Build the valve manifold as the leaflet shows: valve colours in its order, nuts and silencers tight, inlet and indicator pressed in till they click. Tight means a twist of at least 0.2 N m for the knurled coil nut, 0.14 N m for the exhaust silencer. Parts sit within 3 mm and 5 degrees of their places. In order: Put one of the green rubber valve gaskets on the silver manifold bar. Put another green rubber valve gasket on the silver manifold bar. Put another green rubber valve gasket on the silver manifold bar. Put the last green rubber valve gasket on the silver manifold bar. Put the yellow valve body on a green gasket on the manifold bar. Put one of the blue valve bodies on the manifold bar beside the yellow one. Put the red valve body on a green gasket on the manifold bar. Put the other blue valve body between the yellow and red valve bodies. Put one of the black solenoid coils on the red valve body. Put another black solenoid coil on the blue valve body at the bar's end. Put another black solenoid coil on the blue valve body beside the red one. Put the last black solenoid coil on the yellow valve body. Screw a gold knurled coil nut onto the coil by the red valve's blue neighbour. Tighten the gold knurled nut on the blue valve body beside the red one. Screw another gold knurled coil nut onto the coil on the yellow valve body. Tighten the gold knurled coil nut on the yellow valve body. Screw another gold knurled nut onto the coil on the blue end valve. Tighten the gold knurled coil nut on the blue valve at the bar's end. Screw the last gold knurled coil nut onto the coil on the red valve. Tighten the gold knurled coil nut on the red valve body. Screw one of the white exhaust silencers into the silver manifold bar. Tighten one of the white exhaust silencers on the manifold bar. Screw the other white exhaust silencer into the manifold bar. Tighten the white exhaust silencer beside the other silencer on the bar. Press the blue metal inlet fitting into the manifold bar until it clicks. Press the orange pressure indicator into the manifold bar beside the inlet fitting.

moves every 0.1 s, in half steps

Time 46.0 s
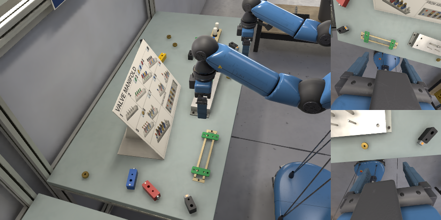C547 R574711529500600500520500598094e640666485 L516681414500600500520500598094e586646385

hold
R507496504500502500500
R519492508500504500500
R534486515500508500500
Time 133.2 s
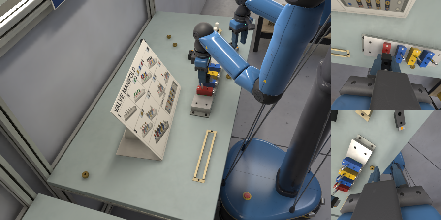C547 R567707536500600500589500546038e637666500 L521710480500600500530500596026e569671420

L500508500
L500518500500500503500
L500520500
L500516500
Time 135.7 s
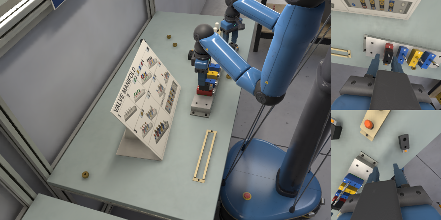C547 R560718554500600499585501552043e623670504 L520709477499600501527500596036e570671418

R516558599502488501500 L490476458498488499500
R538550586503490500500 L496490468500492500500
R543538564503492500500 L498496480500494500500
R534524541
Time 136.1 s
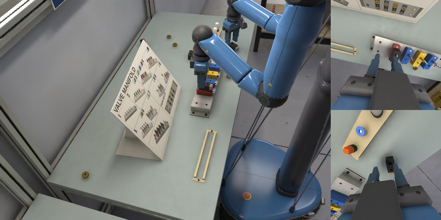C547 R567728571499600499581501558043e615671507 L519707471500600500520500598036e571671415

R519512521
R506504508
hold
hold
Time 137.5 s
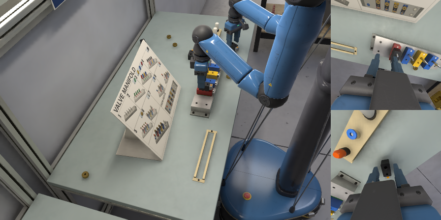C547 R568731573500600500581500559043e614671507 L519707471500600500520500598036e572671415

R500534500
R500528500
R500518500
hold
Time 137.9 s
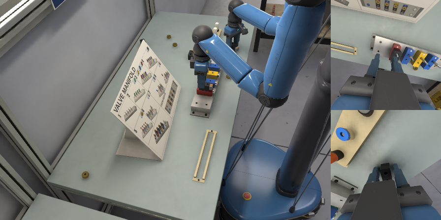C547 R568737573500600500581500559043e614671508 L519707471500600500520500598036e572671415

hold
R501500498500500500460
R501500498500500500460
R500500500500500500460
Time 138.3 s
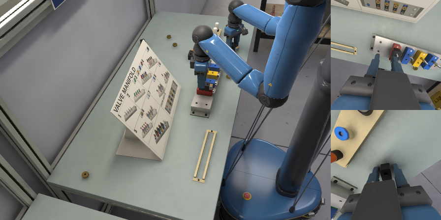C547 R568738573500600500581500559043e614671508 L519707471500600500520500598036e572671415

hold
R500500500500500500461
hold
R501498498
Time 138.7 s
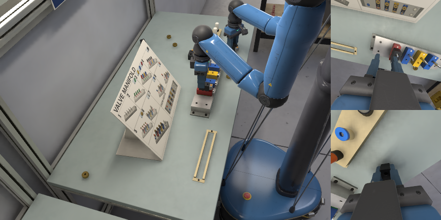C547 R568738573500600500581500559026e614671508 L519707471500600500520500598036e572671415

R500484497500498500500
R494466492500496500500
R479450469500490500500
R465440445500482500500
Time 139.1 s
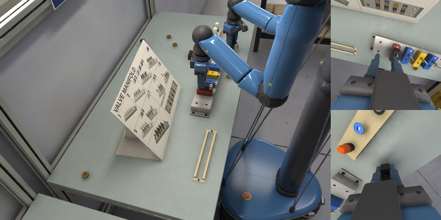C547 R565729568500600501577500563026e615671506 L519707471500600500520500598036e572671415

R455440429498476499500
R449444421498472499500
R446450418500472500500
R446454418499472502500
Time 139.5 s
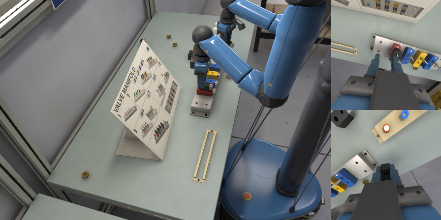C547 R554718551500600501563499578026e620670507 L519707471500600500520500598036e572671415

R444458417497470500500
R444458414497470500500
R442462413497470500500
R444468414497470500500
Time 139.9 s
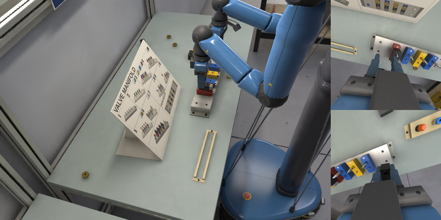C547 R543710535500600501546499589026e617671512 L519707471500600500520500598036e572671415

R449478424500474500500
R457492439500480500500
R474506460497486500500
R485514480497492500500
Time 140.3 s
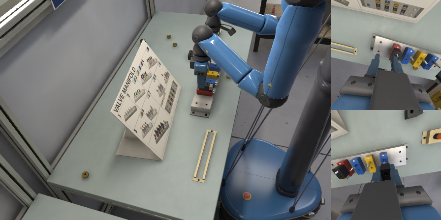C547 R534709521500600500531500595026e611671515 L519707471500600500520500598036e572671415

R495510493
hold
hold
R501500498
hold
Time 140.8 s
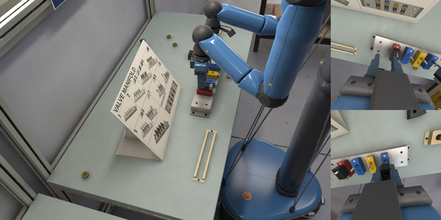C547 R534710520500600500530500595026e611671515 L519707471500600500520500598036e572671415

R500508500
R499516502502502501500
R499518502
R500516500
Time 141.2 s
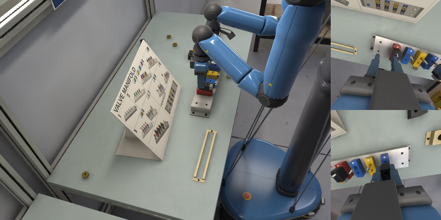C547 R534713520500600501531499595026e612671515 L519707471500600500520500598036e572671415

R500512500
R500510500
R500514500
R500522500
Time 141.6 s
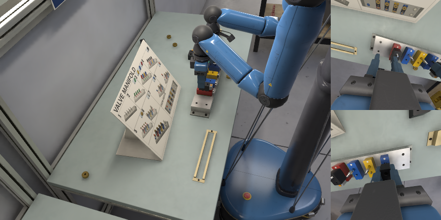C547 R534715520500600501531499595026e612671515 L519707471500600500520500598036e572671415

R500522500
R500520500
R500516500
R500512500
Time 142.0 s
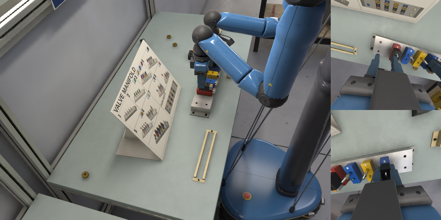C547 R533721520500600501531499595026e613671515 L519707471500600500520500598036e572671415

R500506500
hold
hold
R500502500500500500510
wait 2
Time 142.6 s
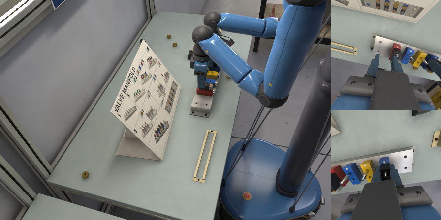C547 R533721521500600500531500595031e613671515 L519707471500600500520500598036e572671415

hold
R500492500
R500476500
R500456500
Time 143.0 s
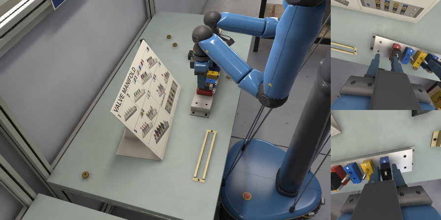C547 R533720520500600500531500595036e613671515 L519707471500600500520500598036e572671415

R501440498
R501442498
R500458500
R502478501
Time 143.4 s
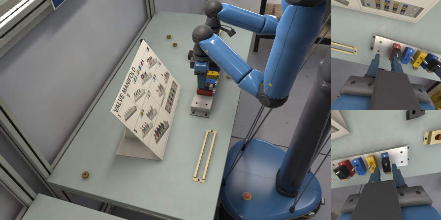C547 R534708520499600501531500595036e611671515 L519707471500600500520500598036e572671415

R500492500
hold
R500500500
hold
B500499503
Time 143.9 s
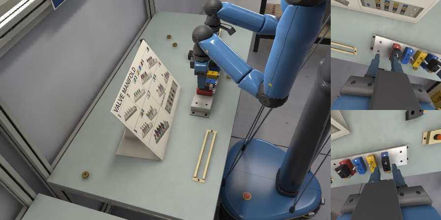C547 R534707520500600501531500595036e610671515 L519707471500600500520500598036e572671415

B501495514
B501489529
B502484543
B502480555
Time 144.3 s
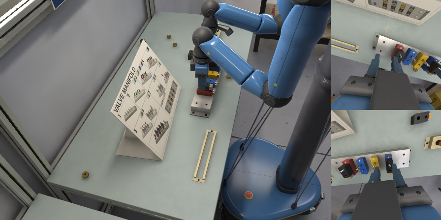C547 R529707518500600501523499597036e606671519 L519707467500600500512500599036e576671416

B503477564
B503476569
B503476570
B503477567
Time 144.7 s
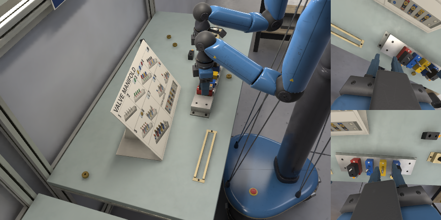C547 R521707511500600500503500600036e596671527 L521707459500600500492500600036e587671421

B503478561
B503482550
B502487537
B501492523
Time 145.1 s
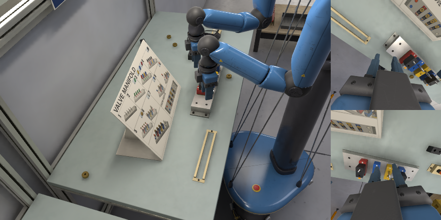C547 R515707504500600500487500599036e586671532 L522707453500600500476500597036e594671425

hold
hold
hold
hold
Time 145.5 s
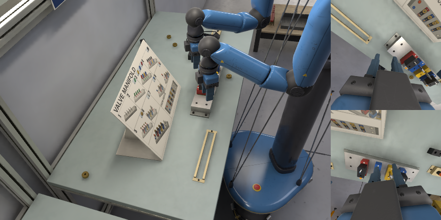C547 R514707503499600500486500599036e585671532 L523707452500600500475500597036e595671426

hold
hold
R498504514500492500507 L506500484500492500500
R498510530500482500500 L516500459500482500500
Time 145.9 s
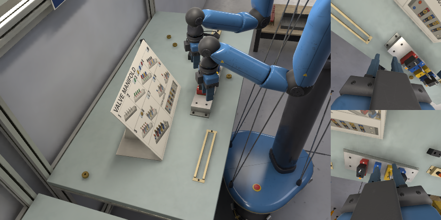C547 R514707505499600500483500599036e586671532 L523707451500600500473500596036e596671426

R499520554500466500500 L529500428500470500500
R499528577500454500500 L538500404500458500500
R497534591500446500500 L543498392500452500500
R498538600502440501500 L542498390500450500500
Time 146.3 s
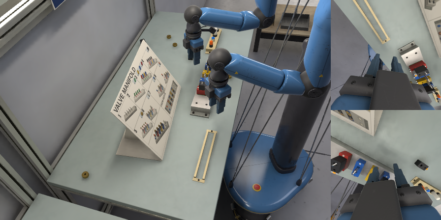C547 R513713520500600499453500588043e590671533 L531707432500600501446499584036e607671424

R495538603502438501500 L542500387498450499500
R495538603503438500500 L542502387498450499500
R495538600503440500500 L542502387497450500500
R494538594502444501500 L543500385496450499500
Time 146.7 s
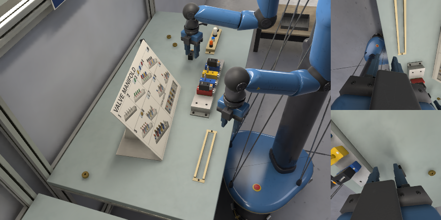C547 R512722542500600499418500558043e591671531 L540707407499600501419498558036e614670430

R496532580502452501500 L543500385497450497500
R497526566503460500500 L542500387498452499500
R497520544503472500500 L539500400498456499500
R497514526502484501500 L533500413497462497500
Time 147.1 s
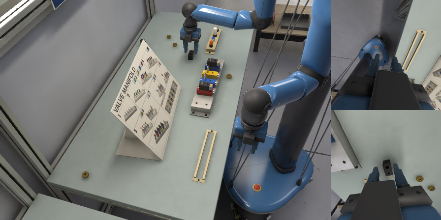C547 R512728556500600499405500531043e587671531 L549707384499600501403499526036e608670433

R498506512 L523500438497474497500
L514498462498484499500
L507498482
hold
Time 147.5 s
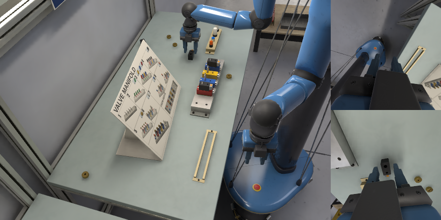C547 R511729558500600500404500528043e587671531 L553707374500600501401500512036e604671431

hold
L498500499
R500502500
R501510498
